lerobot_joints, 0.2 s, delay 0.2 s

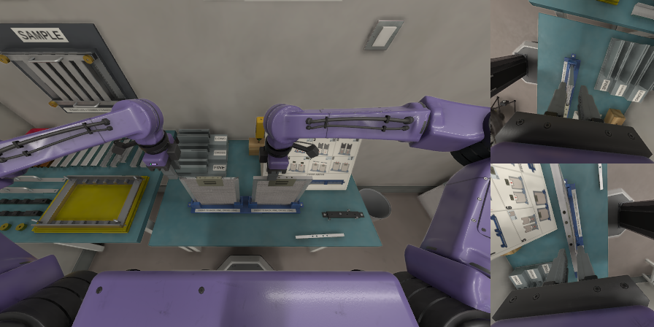R joints 118 37 70 119 -43 -93 14, 401 -83 1000, 0 0 -100, -100 0 0, 21. L joints 120 65 68 126 -43 -106 2, 401 229 1011, 0 0 -100, 100 0 0, 26. Torso joints 746. Base. Head 0 55. Camera 122 2 1451, 57 0 -82, 0 -100 0
{"right_j1.pos": 118.2, "right_j2.pos": 36.7, "right_j3.pos": 70.1, "right_j4.pos": 118.7, "right_j5.pos": -43.5, "right_j6.pos": -92.9, "right_j7.pos": 13.9, "right_grip.pos": 22, "left_j1.pos": 120.4, "left_j2.pos": 65.2, "left_j3.pos": 68.1, "left_j4.pos": 126.2, "left_j5.pos": -42.6, "left_j6.pos": -106.3, "left_j7.pos": 2.2, "left_grip.pos": 27, "t1.pos": 746.2, "forward.pos": 0.0, "left.pos": 0.0, "turn_left.pos": 0.0, "pan.pos": 0.1, "tilt.pos": 54.9}

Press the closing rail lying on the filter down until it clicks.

{"right_j1.pos": 119.3, "right_j2.pos": 44.6, "right_j3.pos": 68.9, "right_j4.pos": 122.2, "right_j5.pos": -43.4, "right_j6.pos": -95.7, "right_j7.pos": 11.1, "right_grip.pos": 22, "left_j1.pos": 120.5, "left_j2.pos": 65.3, "left_j3.pos": 68.1, "left_j4.pos": 126.1, "left_j5.pos": -42.4, "left_j6.pos": -106.4, "left_j7.pos": 2.1, "left_grip.pos": 27, "t1.pos": 745.2, "forward.pos": 0.2, "left.pos": 0.0, "turn_left.pos": 0.0, "pan.pos": 0.0, "tilt.pos": 54.9}
